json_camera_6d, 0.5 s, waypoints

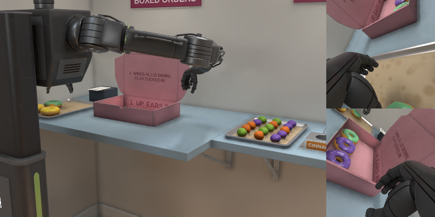R 108 -82 1540, -10 93 35, -61 -34 72, 34, tips 13 16 104, 18 63 106, 3 63 105, -11 63 102, -23 65 92. L -519 -82 1838, 1 98 22, -99 3 -10, 81, tips 13 17 99, 18 -96 100, 4 -97 102, -10 -97 99, -24 -94 81. Base. Camera 1262, 0 -98 -22
{"right": {"position": [0.108, -0.082, 1.540], "rotation": [-0.788, 0.138, -0.599, -0.606, -0.340, 0.719], "gripper": 0.034, "thumb": [0.013, 0.016, 0.104], "index": [0.018, 0.063, 0.106], "middle": [0.003, 0.063, 0.105], "ring": [-0.011, 0.063, 0.102], "little": [-0.023, 0.065, 0.092]}, "left": {"position": [-0.519, -0.082, 1.838], "rotation": [0.103, 0.216, -0.971, -0.995, 0.028, -0.099], "gripper": 0.081, "thumb": [0.013, 0.017, 0.099], "index": [0.018, -0.096, 0.100], "middle": [0.004, -0.097, 0.102], "ring": [-0.010, -0.097, 0.099], "little": [-0.024, -0.094, 0.081]}, "base": [0.000, 0.000, 0.000]}

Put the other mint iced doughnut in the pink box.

{"right": {"position": [0.107, -0.082, 1.541], "rotation": [-0.788, 0.138, -0.599, -0.606, -0.340, 0.719], "gripper": 0.035, "thumb": [0.013, 0.015, 0.104], "index": [0.017, 0.063, 0.106], "middle": [0.003, 0.063, 0.105], "ring": [-0.010, 0.063, 0.102], "little": [-0.023, 0.065, 0.092]}, "left": {"position": [-0.568, -0.059, 1.872], "rotation": [0.103, 0.221, -0.970, -0.995, 0.022, -0.101], "gripper": 0.081, "thumb": [0.013, 0.018, 0.099], "index": [0.018, -0.095, 0.100], "middle": [0.004, -0.098, 0.101], "ring": [-0.010, -0.096, 0.098], "little": [-0.024, -0.094, 0.082]}, "base": [0.000, 0.000, 0.000]}
